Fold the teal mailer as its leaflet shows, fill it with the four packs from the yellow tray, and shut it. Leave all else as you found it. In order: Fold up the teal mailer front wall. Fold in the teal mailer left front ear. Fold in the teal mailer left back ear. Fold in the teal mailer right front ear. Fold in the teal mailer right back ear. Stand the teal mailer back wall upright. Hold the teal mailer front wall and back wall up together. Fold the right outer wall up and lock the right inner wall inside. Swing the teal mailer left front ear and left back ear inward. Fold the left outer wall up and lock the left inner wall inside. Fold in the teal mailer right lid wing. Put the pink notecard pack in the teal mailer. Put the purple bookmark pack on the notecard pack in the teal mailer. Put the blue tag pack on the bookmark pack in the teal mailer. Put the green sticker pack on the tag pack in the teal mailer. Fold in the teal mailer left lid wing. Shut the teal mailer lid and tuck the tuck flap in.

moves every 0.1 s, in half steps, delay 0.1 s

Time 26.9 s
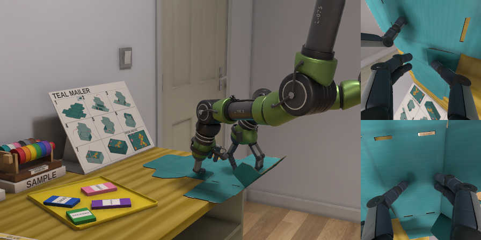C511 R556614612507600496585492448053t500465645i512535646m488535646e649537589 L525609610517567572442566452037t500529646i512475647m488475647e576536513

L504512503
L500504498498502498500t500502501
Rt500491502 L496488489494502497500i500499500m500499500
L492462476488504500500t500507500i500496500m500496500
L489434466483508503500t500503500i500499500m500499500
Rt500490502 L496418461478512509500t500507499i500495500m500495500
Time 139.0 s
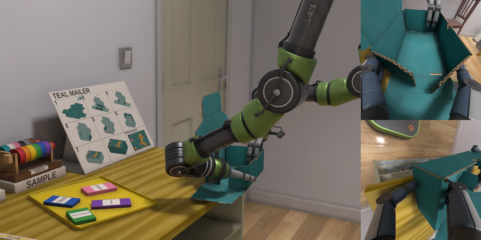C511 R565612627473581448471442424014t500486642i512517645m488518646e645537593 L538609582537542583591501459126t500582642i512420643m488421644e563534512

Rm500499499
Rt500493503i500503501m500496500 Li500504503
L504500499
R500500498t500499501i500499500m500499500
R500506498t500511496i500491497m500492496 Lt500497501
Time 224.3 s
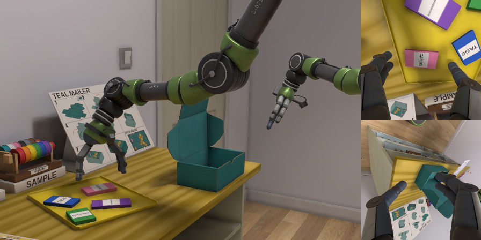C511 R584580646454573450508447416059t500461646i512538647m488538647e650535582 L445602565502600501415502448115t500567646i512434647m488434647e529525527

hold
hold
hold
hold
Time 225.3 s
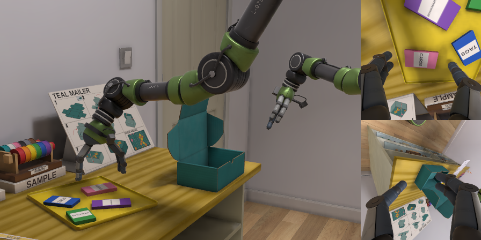C511 R584580646454573450508447416059t500461646i512538647m488538647e650535582 L444602565502600501415502448115t500567646i512434647m488434647e529525527

L493520503503498496500i500499500m500499500
L487540508503496494500t500496501i500502500m500502500
L484552512503496492500t500497500
L486552510503496494500t500497500i500504500m500504500
L491544507503498496500t500497500i500502500m500501500
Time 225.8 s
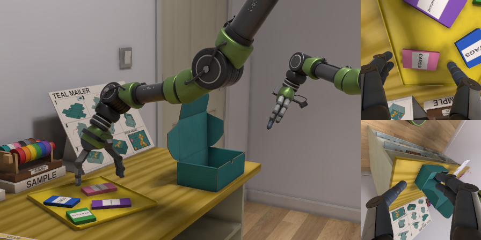C511 R584580646454573450508447416059t500461646i512538647m488538647e650535582 L443607566504600503415505447111t500564646i512436647m488436647e524522529

L498534502t500500499m500501499
L500520498t500497500i500501500m500501500
Lt500499500m500502500
L501502496t500497501i500501500
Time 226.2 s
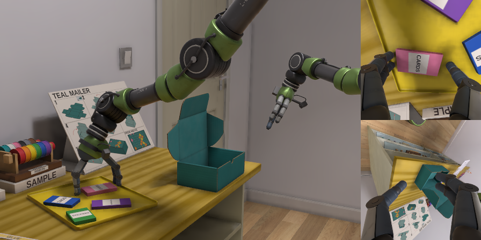C511 R584580646454573450508447416059t500461646i512538647m488538647e650535582 L441613567506600504416507446107t500562645i512438647m488438647e518517533

Lt500493501i500504500m500505500
L501502496t500490501i500507501m500507501
L501502496t500489501i500507501m500507501
L501502496503500496500t500489501i500507501m500507501
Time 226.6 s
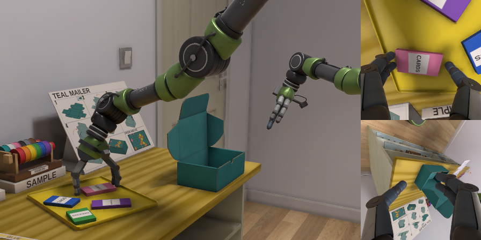C511 R584580646454573450508447416059t500461646i512538647m488538647e650535582 L441613567505600503416506446100t500559646i512442647m488442647e517516533

Lt500502500i500499499m500498499
L508498499500500498500t500505500
L514496502500500502500t500506499i500496498
L515500505495500505500t500505499i500498499
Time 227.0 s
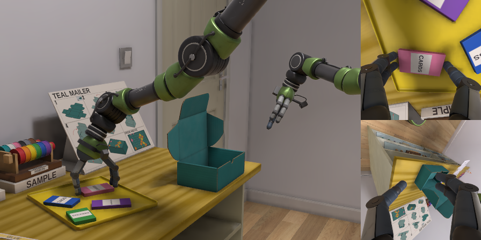C511 R584580646454573450508447416059t500461646i512538647m488538647e650535582 L441613567505600504416506446095t500556646i512444647m488444647e517516533

L513502504494500511500
L512502504t500499500
L508500501497500508500
hold
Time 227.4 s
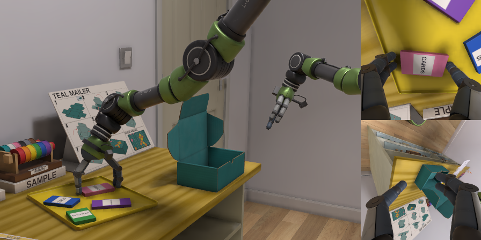C511 R584580646454573450508447416059t500461646i512538647m488538647e650535582 L442614568501600501416501446101t500561645i512442646m488442647e521518533

hold
hold
Lt500495500i500504500m500504500
L502498498t500496501i500503501m500503501
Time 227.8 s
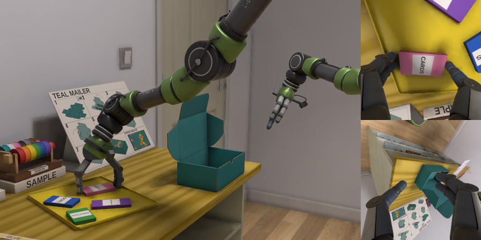C511 R584580646454573450508447416059t500461646i512538647m488538647e650535582 L442614568500600500416500446100t500559645i512443646m488442647e521519533

Lt500492501i500507501m500506501
Lt500489501i500509501m500509501
Lt500490500i500509500
Lt500491500i500509500m500508500
Lt500491500i500510500m500509500
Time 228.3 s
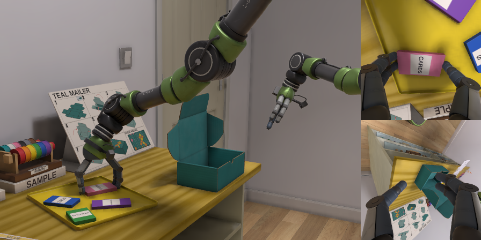C511 R584580646454573450508447416059t500461646i512538647m488538647e650535582 L443614568500600500416500446089t500553646i512447647m488446647e521519533

hold
Lm500508500
hold
L502496498
L503488496
L505476493
L508460489
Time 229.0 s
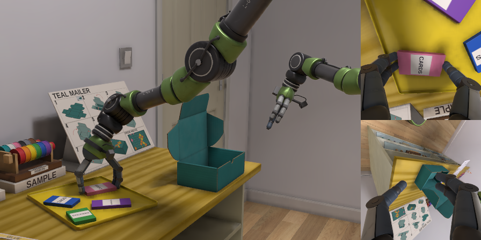C511 R584580646454573450508447416059t500461646i512538647m488538647e650535582 L442613568500600500416500446089t500553646i512447647m488448647e521519533

L510446488
L510444488
L510452489
L508470491
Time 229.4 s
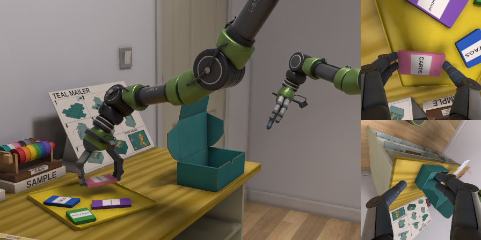C511 R584580646454573450508447416059t500461646i512538647m488538647e650535582 L444606566499600500416500446089t500553646i512448647m488448647e527523529

hold
hold
hold
hold
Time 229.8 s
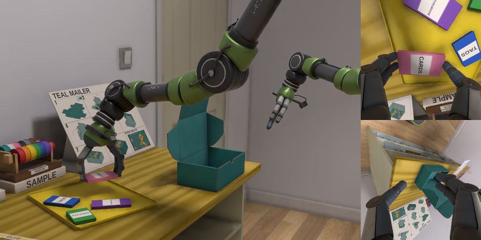C511 R584580646454573450508447416059t500461646i512538647m488538647e650535582 L444604565500600500416500446089t500553646i512448647m488448647e529525528

L521492495500496500500
L546486489502490500500
L590478481506480501500
L628470473508472501500
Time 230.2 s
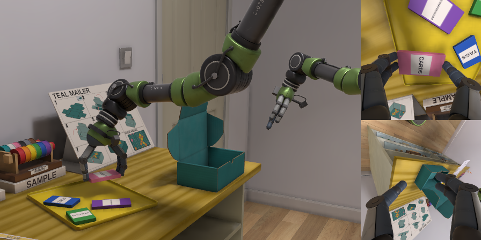C511 R584580646454573450508447416059t500461646i512538647m488538647e650535582 L448603564500600501418500443089t500553646i512448647m488448647e531526527

L659464468510466502500
L672460464510462502500
L679458461510460502500
L681458463510460502500
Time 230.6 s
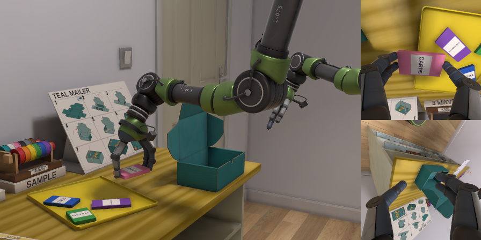C511 R584580646454573450508447416059t500461646i512538647m488538647e650535582 L472597560497600506429502429089t500553646i512448647m488448647e550535516

L675462472512462500500
L668466490512468498500
L647474529517480497500
L628484572517492497500
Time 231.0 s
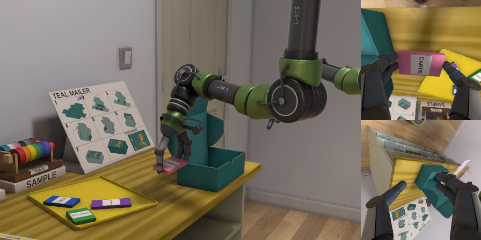C511 R584580646454573450508447416059t500461646i512538647m488538647e650535582 L499591557495599512445507417089t500553646i512448647m488448647e568537501

L607492613517502495500
L596500640513506492500
L586506652506506491500
L581514649497504491500
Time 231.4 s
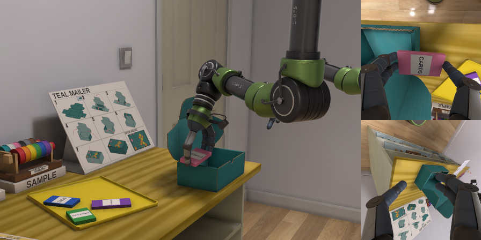C511 R584580646454573450508447416059t500461646i512538647m488538647e650535582 L517590574496598520445515418089t500553646i512448647m488448647e569537500

L567528631491502494500
L554544604484500497500
L535562571486500500500
L519574542488500500500
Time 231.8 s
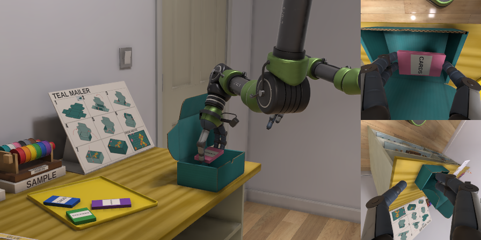C511 R584580646454573450508447416059t500461646i512538647m488538647e650535582 L527595594499599514445511417089t500553646i512448647m488448647e563536516

L509578518490498498500
L505576507490494498500
L502564502488492498500
L500550500486490500500
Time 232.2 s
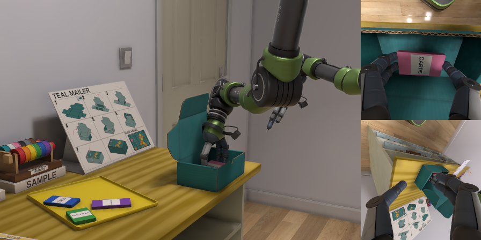C511 R584580646454573450508447416059t500461646i512538647m488538647e650535582 L529608598500600507446506416089t500553646i512448647m488448647e561534526

L500532500486490500500
L500520498
hold
L501504496498498500500t500493500i500506500m500505500
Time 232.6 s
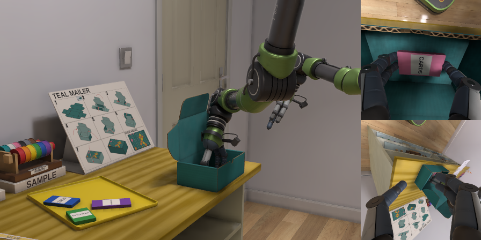C511 R584580646454573450508447416059t500461646i512538647m488538647e650535582 L528614598500600500450500413089t500553646i512448647m488448647e559531533

Lt500498500i500502500m500502500
Lt500501500i500499500m500499500
Lt500502500i500498500m500498500
hold
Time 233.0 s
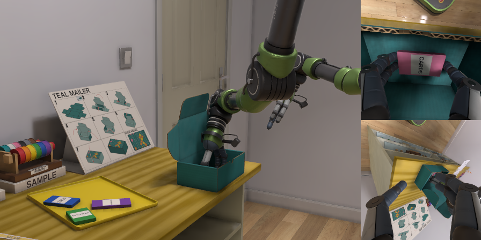C511 R584580646454573450508447416059t500461646i512538647m488538647e650535582 L528614598500600500451500413092t500555645i512446646m488446647e559531534

hold
Lt500503500i500497500m500497500
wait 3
Lt500503500i500496500m500496500
L500498498502502500500
L500496498506504499500t500503500
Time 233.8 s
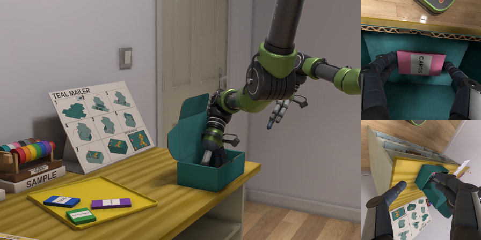C511 R584580646454573450508447416059t500461646i512538647m488538647e650535582 L528614598500600500451500413100t500559646i512442647m488442647e559531534

L501486496510508500500i500499500
L503472494514510500500
L503446494514510502500
L505422493512508502500
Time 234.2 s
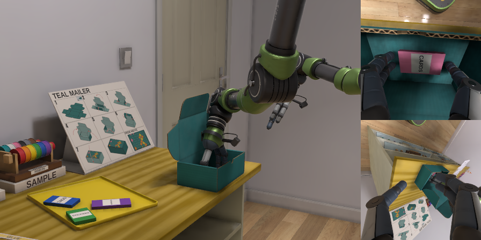C511 R584580646454573450508447416059t500461646i512538647m488538647e650535582 L528612598500600504448504415105t500562646i512439647m488440647e560533530

L502410490510508504500
L499412482512510504500t500496500i500504500m500504500
L492424472513514506500t500497500i500502500m500502500
L484438461515518509500i500503500m500502500
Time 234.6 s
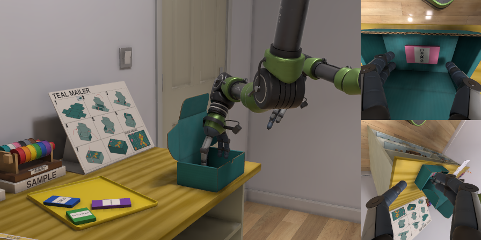C511 R584580646454573450508447416059t500461646i512538647m488538647e650535582 L529600597499599511444508418104t500561646i512440647m488440647e562535522

L476452447512514510500t500499500i500501500
L469462432511508510500t500495501i500504501m500504501
L454474409503490507500t500497500i500503500m500503500
L442484387497474504500t500496500i500504500m500504500
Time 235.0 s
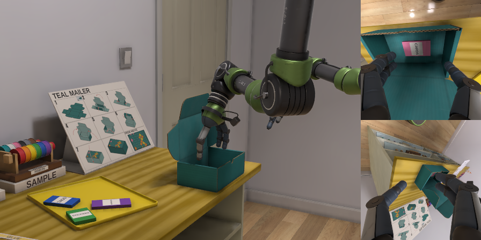C511 R584580646454573450508447416059t500461646i512538647m488538647e650535582 L525591590495598518437511423098t500558646i512443647m488443647e565537511

L428492370492462499500t500497500i500504500m500503500
L419498363492456497500t500496500i500504500m500504500
L404506372493452495500t500496500i500504500m500504500
L389516388493450495500t500496500i500504500m500504500
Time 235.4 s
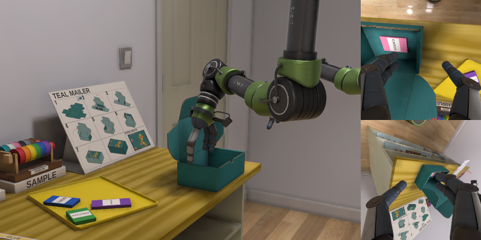C511 R584580646454573450508447416059t500461646i512538647m488538647e650535582 L515589571492598515451510414089t500553646i512448647m488447647e568537501

L369526409491448492500t500496500i500504500m500504500
L354534427489446490500t500496500i500504500m500504500
L344540437489444490500t500496500i500505500m500504500
L341540443489444490500t500496500i500505500m500504500
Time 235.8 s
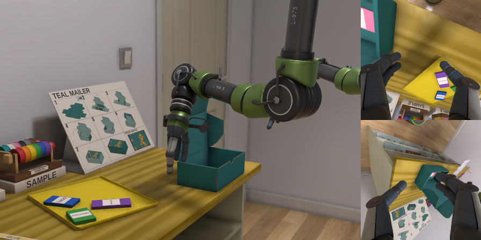C511 R584580646454573450508447416059t500461646i512538647m488538647e650535582 L496593555493599509477508403079t500548646i512452647m488452647e564537505

L343540445489446490500t500496500i500505500m500504500
L351536447491450490500t500496500m500504500
L380526456493458493500t500499500i500501500m500501500
L413518465495468495500t500495500i500504500m500504500
